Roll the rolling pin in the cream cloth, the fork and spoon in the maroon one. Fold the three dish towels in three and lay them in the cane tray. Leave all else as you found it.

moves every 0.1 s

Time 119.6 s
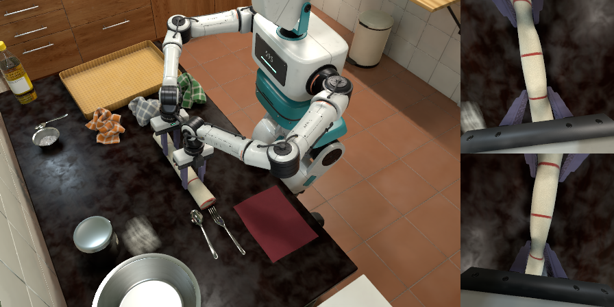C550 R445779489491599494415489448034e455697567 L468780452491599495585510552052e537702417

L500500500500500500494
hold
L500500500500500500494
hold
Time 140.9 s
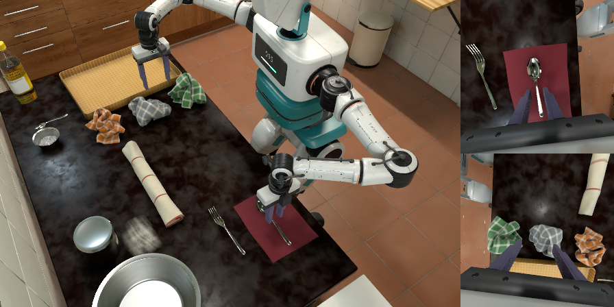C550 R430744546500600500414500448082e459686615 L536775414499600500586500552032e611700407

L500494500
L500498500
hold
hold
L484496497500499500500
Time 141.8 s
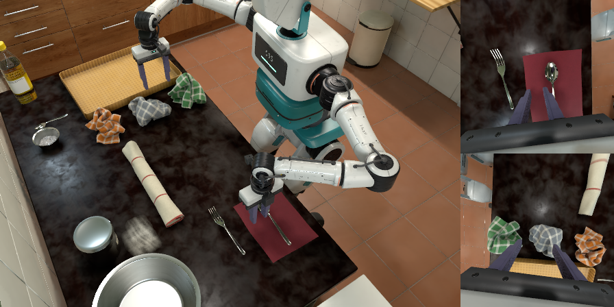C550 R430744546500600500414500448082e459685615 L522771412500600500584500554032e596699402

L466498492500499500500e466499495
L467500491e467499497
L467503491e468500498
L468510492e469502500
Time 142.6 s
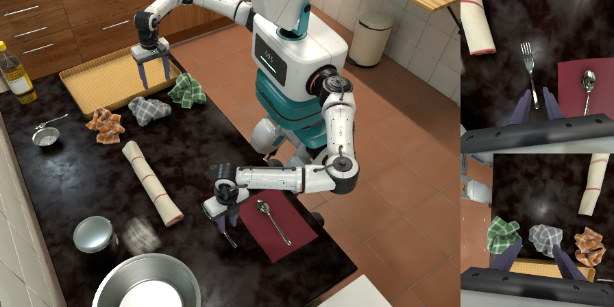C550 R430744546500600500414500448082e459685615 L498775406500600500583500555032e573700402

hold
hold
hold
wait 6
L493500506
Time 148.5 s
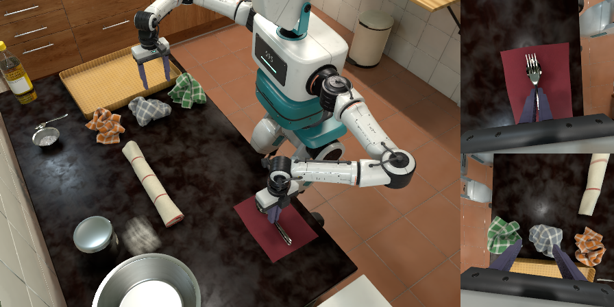C550 R430744546500600500414500448082e459685615 L536779415500600500585500552006e610700406

hold
hold
hold
hold
L500500500500500499522
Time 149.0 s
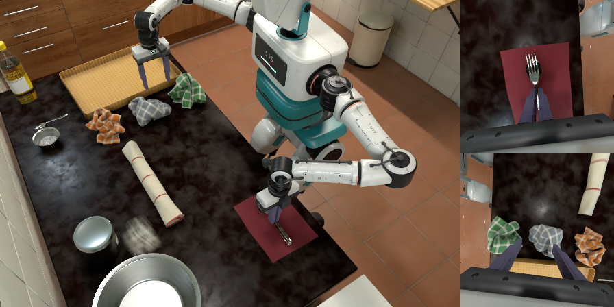C550 R430744546500600500414500448082e459685615 L536779415499600500585501552006e611700406

hold
L499499500
L500498500
hold
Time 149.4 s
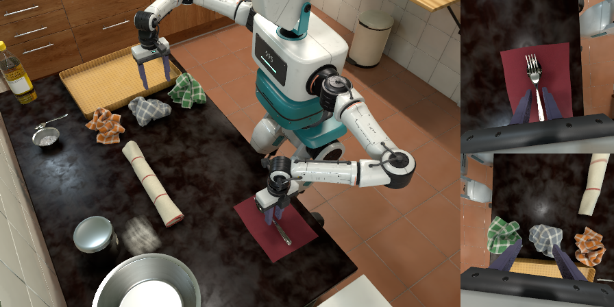C550 R430744546500600500414500448082e459685615 L536779415500600500585500552028e610700406

hold
hold
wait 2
L499490499
L498481499
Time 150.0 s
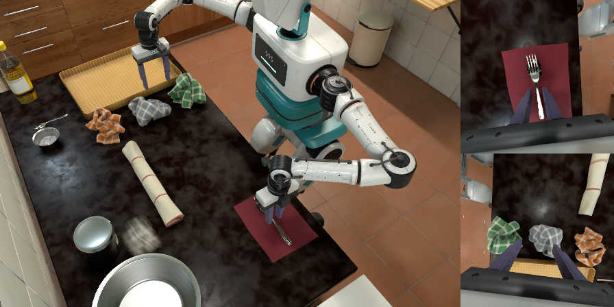C550 R430744546500600500414500448082e459685615 L536776414500600500585500552028e610700406

L497483498
L495492496
L489498493
L484500490
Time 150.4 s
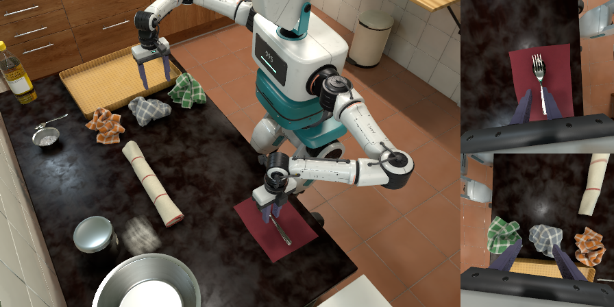C550 R430744546500600500414500448082e459685615 L532772412500600500585500552028e608699405

L482501487
L481502487
L483504489e485498495
L486507491e487499496
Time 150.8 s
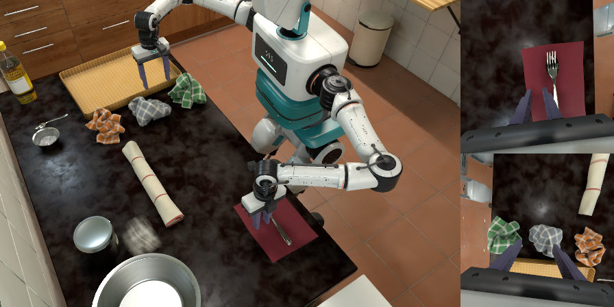C550 R430744546500600500414500448082e459685615 L525773408501600500585499552028e600699403

L489512492e489500497
L490516494
L494511497
hold
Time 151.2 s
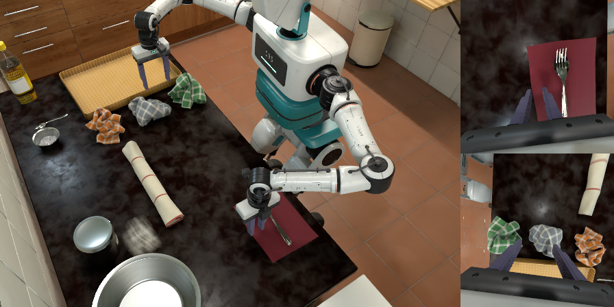C550 R430744546500600500414500448082e459685615 L521779405501600500585499552028e595700402

hold
hold
L499503502
L498507505
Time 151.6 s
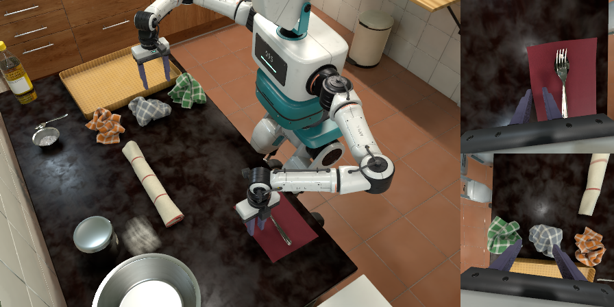C550 R430744546500600500414500448082e459685615 L521780406500600500585500552028e595700402

L498509507
L498509507
L499506504
L499502501500500501500
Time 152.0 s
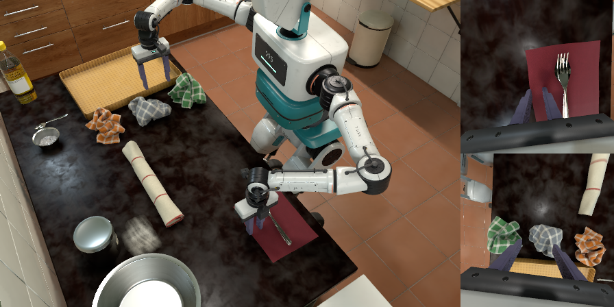C550 R430744546500600500414500448082e459685615 L521783408500600500585500552028e594701402

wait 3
L500501500
L500502500
L500503500
L500504500
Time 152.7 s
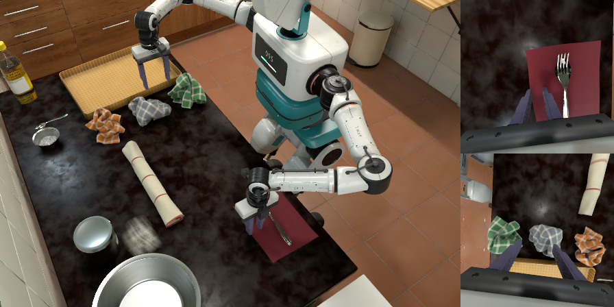C550 R430744546500600500414500448082e459685615 L520783408500600500585500552028e594701402

hold
hold
L500503500
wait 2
L501503500500500500492
L502503501
L503503501
L504504502
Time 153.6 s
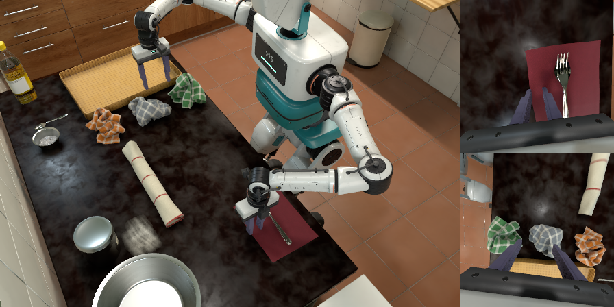C550 R430744546500600500414500448082e459685615 L521783408499600500585501552021e595701402

L504503502
L504503502501500500492
L504504502
L504504502500500499495
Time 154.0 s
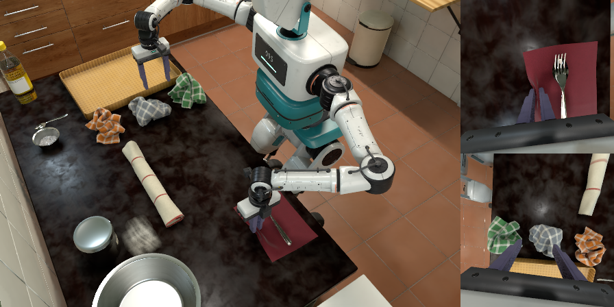C550 R430744546500600500414500448082e459685615 L522783409499600500585501552007e596701403

L504503502
L503504501500500499497
hold
hold
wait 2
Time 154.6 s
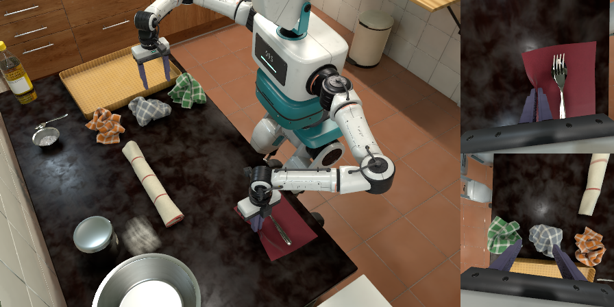C550 R430744546500600500414500448082e459685615 L522783409499600500585501552005e596701403

L501496500500500500500
L502492501500500501500
L502490501499501502500
L503490502499501502500
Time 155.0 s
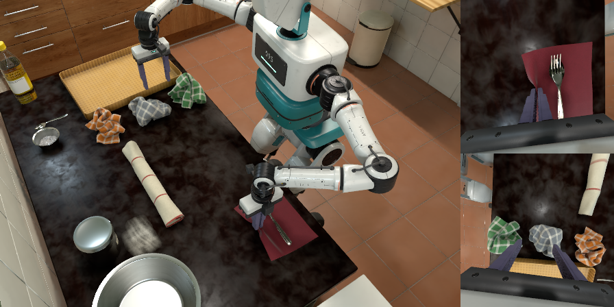C550 R430744546500600500414500448082e459685615 L523779410497600499586503551005e598700403

L503489502498500503500
L504489503498500504500
L506491503497500504500
L507492504497500505500
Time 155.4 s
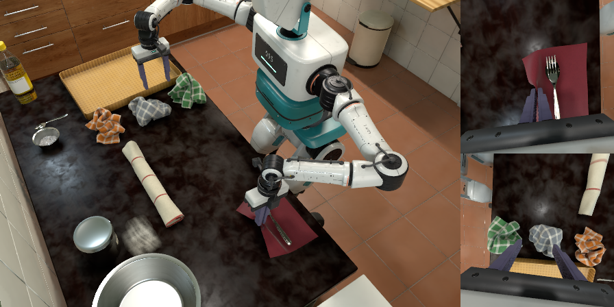C550 R430744546500600500414500448082e459685615 L525775411491600495585510551005e604700404

L507493505497500505500
L508495505497500505500
L508497505497500505500
L509498505498500504500
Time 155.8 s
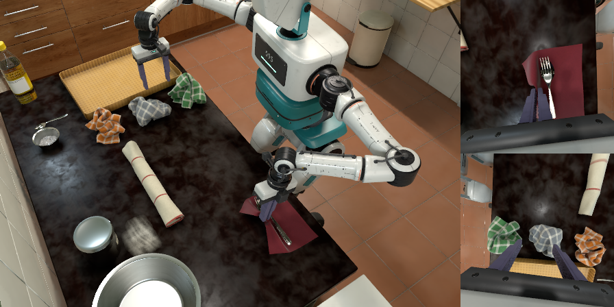C550 R430744546500600500414500448082e459685615 L528773413484598491584518550005e613699407

L509499505498500504500
L509499506497500505500
L509500506497500505500
L509500506498500504500
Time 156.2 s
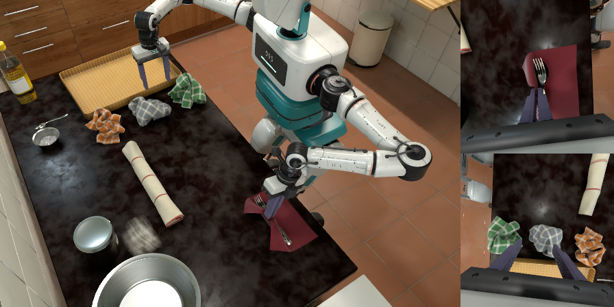C550 R430744546500600500414500448082e459685615 L533773415477596486583527549005e621699411

L509502505498500503500
L509504505498500503500
L509506505498500503500
L508506505499500503500
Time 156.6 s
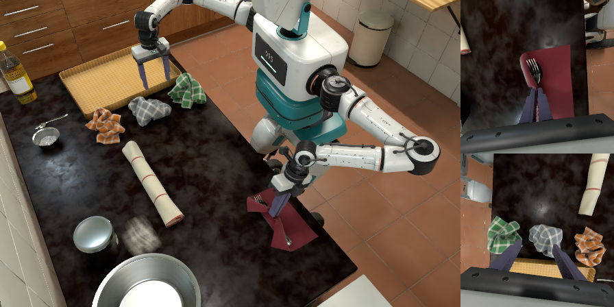C550 R430744546500600500414500448082e459685615 L537774418472595483581533549005e628698416

hold
L501501501
L500500501499500500500
hold
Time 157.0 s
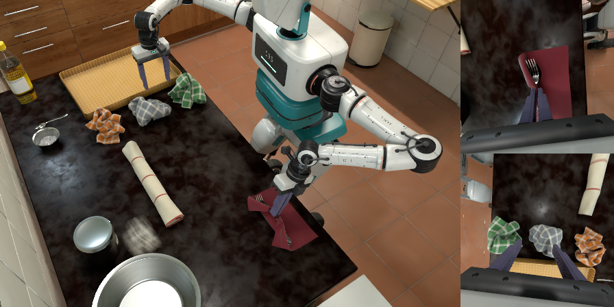C550 R430744546500600500414500448082e459685615 L537775418471594483581534548005e630698417

L500500500500500500500
hold
hold
hold
L496496497501500498500
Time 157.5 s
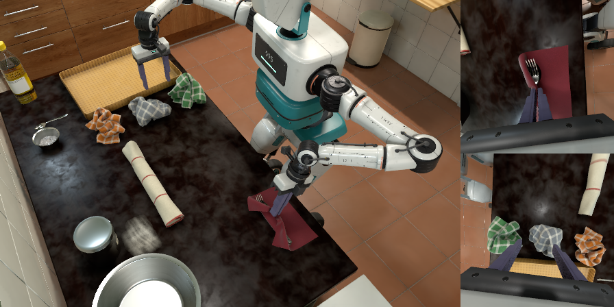C550 R430744546500600500414500448082e459685615 L537775418471594483581534548005e630698417

L491493495502500497500
L489494494502500496500
L490495494502499496500
L490498494503499495500
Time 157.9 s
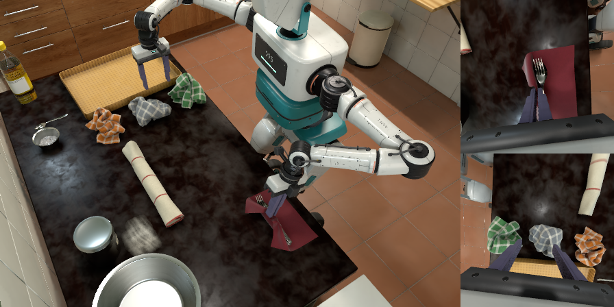C550 R430744546500600500414500448082e459685615 L533772416476596486582528550005e623698412

L489500493503500495500
L489503493503500495500
L490504493502500495500
L490505493502500495500
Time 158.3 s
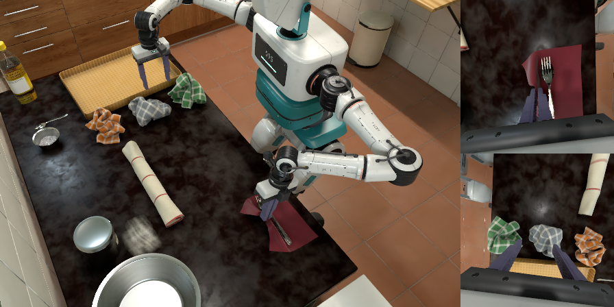C550 R430744546500600500414500448082e459685615 L529773413484598490584519551005e613699407

L490506494503500495500
L490507494504500495500
L492508495504500494500
L493510495503500494500
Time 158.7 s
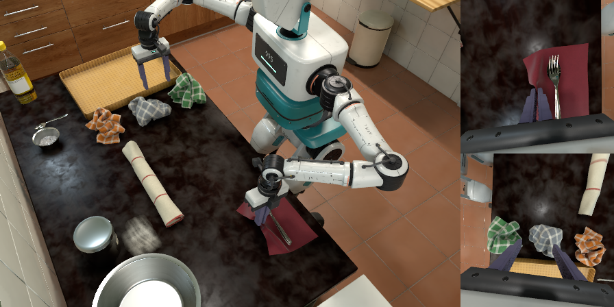C550 R430744546500600500414500448082e459685615 L524776410493600496585508552005e603700404

L494511496503500495500
L495512497503500496500
L496512497502500497500e487500497
L497508498
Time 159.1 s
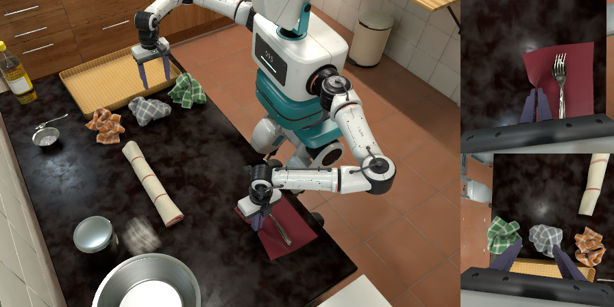C550 R430744546500600500414500448082e459685615 L522782409500600500585500552005e596701403

hold
hold
hold
L498500499500500500524
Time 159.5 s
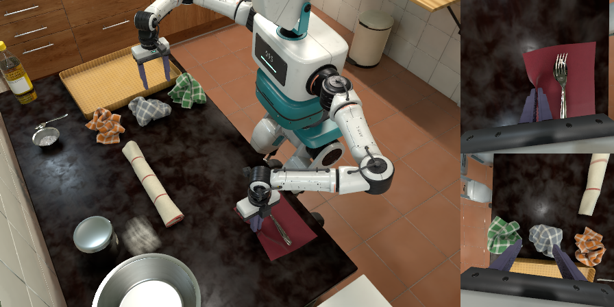C550 R430744546500600500414500448082e459685615 L522782409500600500586500552005e595701402

L495501497
L495499497
L496496498
L498494499
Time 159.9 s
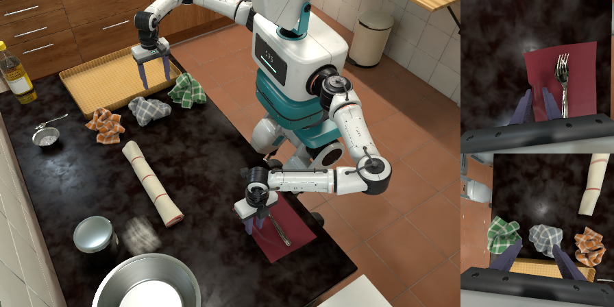C550 R430744546500600500414500448082e459685615 L520781408500600500586500552029e594701402

L499494499
L500494499
L500494500
L500493500
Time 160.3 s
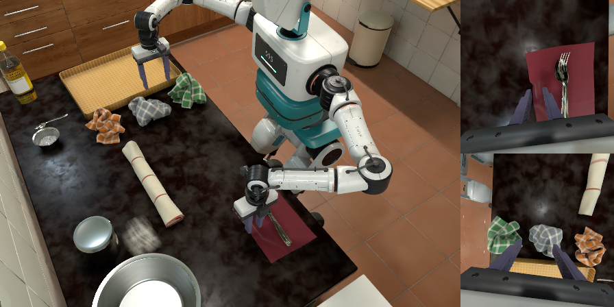C550 R430744546500600500414500448082e459685615 L520779408500600500586500552029e594701402

L500493500
L500493500
L500492500
L500491500
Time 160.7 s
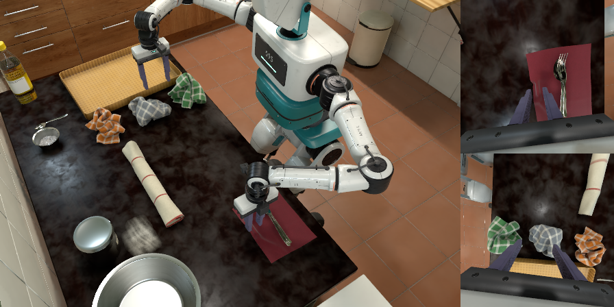C550 R430744546500600500414500448082e459685615 L520775407500600500586500552029e594700402

L500491500
hold
hold
hold
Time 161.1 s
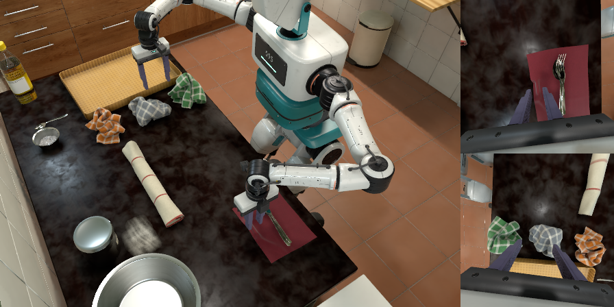C550 R430744546500600500414500448082e459685615 L520773407500600500586500552029e595700402

L499500501
B500500501
R500500498 L499500500 B500500503
R500500497 L498500500 B500500505
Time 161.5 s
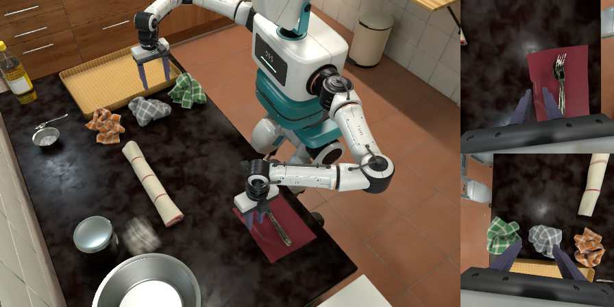C550 R430744545500600500415500448082e458685615 L520773407500600500585500552029e595700402

R500500496500499500500 L497500501500501500500 B500500507
R500500497 L496500502 B500500508
R500500497 L495500502500501500500 B500500509
R500500497500499500500 L493500502500502500500 B500500511
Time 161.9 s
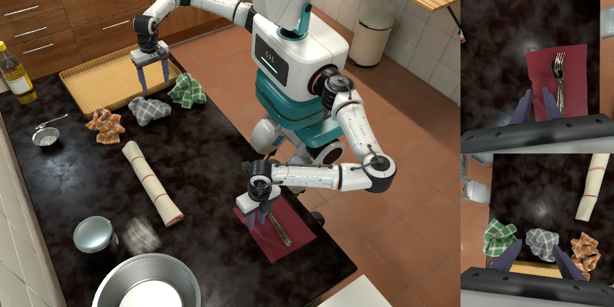C550 R430744541500600500416500445082e456685611 L521773407500600500585500553029e596700403

R500500497 L491500503500502500500 B500500512
R500500497 L490500503500502500500 B500500513
R500500497 L489500504500502500500 B500500515
R500500497500499500500 L488500504500503500500 B500500516
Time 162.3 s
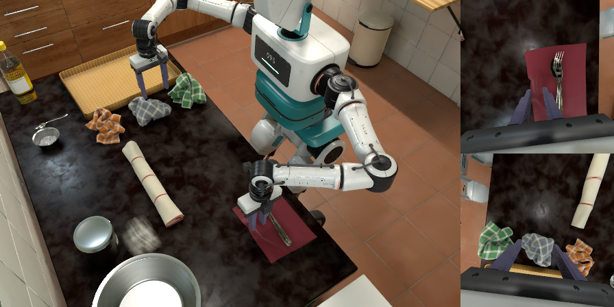C550 R430744533500600500420500441082e453685605 L522773407500600500584500554029e597700403

R500500497 L487500504500503500500 B500500517
R500500497 L486500505500503500500 B500500518
R500500497 L485500505500503500500 B500500520
R500500497500499500500 L484500505500504500500e484497498 B500500521
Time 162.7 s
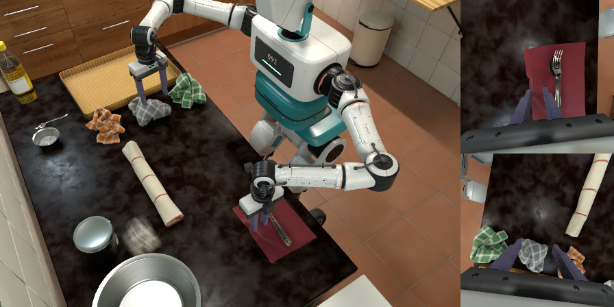C550 R431744523500600500424500435082e449685597 L524773406501600500584499555029e598700404

L483500506500504500500 B500500521
R500500499 L481500507500504501500 B500500521
R500500499 L480500507500504501500 B500500522
R501500498 L481500506499504500500 B500500523
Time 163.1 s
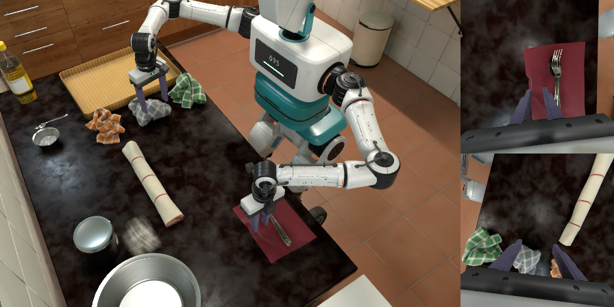C550 R432744514500600500429500430082e445685588 L524773406500600500584500555029e599700406

L481500506500504500500 B500500524
R500500498 L480500507500504500500 B500500524
L479500507500505500500 B500500524
L478500507500505500500 B500500524
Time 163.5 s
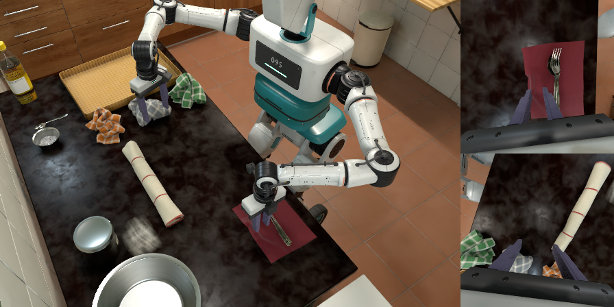C550 R435744503500600500434500425082e442685578 L525773406500600500583500555029e600700408

L478500508500505500500 B500500524
L478500508500505500500 B500500524
L478500507500505501500 B500500524
L478500507500504501500e480496500 B500500524
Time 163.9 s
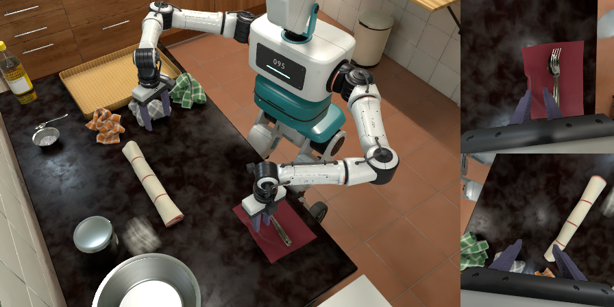C550 R437744495500600500439500421082e439685569 L525773406500600500583500555029e600701410

L478500507500504500500e479497502 B500500523
R500500501 L478499506499505500500 B500500523
L479500507500505500500 B500500522
R500501501 L480501507500504500500 B500500521
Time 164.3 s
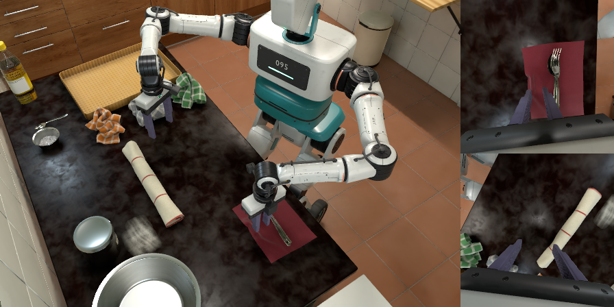C550 R441744485500600500446500416082e437685560 L525773406501600500583499555029e599700413

R499500501 L480500507500504500500 B500500521
R499500502 L480500506500505501500 B500500520
R499500502 L481500506500504501500 B500500519
R499500502 L482500506500504500500 B500500517
